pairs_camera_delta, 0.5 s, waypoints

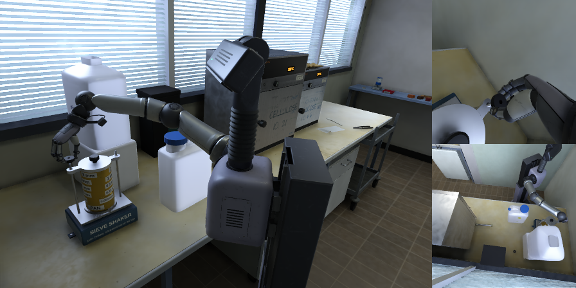R -496 47 926, -5 91 41, -59 30 -75, 27, tips 13 18 105, 18 58 105, 3 59 105, -11 53 102. Base. Camera 769, 5 -91 -41

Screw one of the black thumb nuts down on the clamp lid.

position x=+0 y=+12 z=+6 grip=-14 thumb thumb_x=+0 thumb_y=+10 thumb_z=-2 index index_x=+0 index_y=-4 index_z=-1 middle middle_x=+0 middle_y=-3 middle_z=-1 ring ring_x=+0 ring_y=+0 ring_z=+0 | base forward=+0 left=+0 turn_left=+0.0
